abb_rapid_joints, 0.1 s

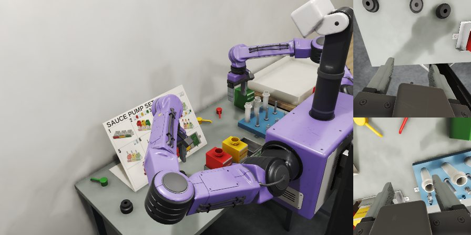R joints 117 49 61 90 -42 -100 70, 551 -283 166, 0 0 -100, -9 -100 0, 76. L joints 153 72 42 127 -33 -111 68, 387 291 219, 0 0 -100, -26 -97 0, 68. Torso joints 717. Base. Camera -245 817 925, 63 -56 -54, -69 -72 -7
T_ROB_R: MoveAbsJ [117.1,49.4,61.0,89.6,-41.7,-99.6,70.4], vmax, fine, tool0;
T_ROB_R: g_MoveTo 75.7;
T_ROB_L: MoveAbsJ [153.1,72.2,41.5,126.5,-33.3,-110.8,67.8], vmax, fine, tool0;
T_ROB_L: g_MoveTo 67.9;
Set_torso [716.7];
Set_base [0.0,0.0,0.0];

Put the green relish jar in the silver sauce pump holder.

T_ROB_R: MoveAbsJ [114.0,50.0,61.3,79.1,-41.8,-100.6,61.3], vmax, fine, tool0;
T_ROB_R: g_MoveTo 79.7;
T_ROB_L: MoveAbsJ [153.1,72.1,41.5,126.5,-33.2,-110.9,67.8], vmax, fine, tool0;
